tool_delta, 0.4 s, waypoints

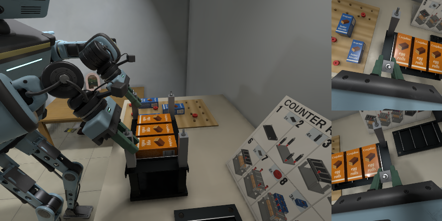R -87 284 342, 57 82 5, 9 0 -100, 21. L -110 285 583, 56 83 6, 10 0 -100, 22. Base. Camera 1307, -1 48 88, 100 2 0

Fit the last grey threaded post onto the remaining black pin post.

R494500508500500500479 L495500508500500500479 B500500500
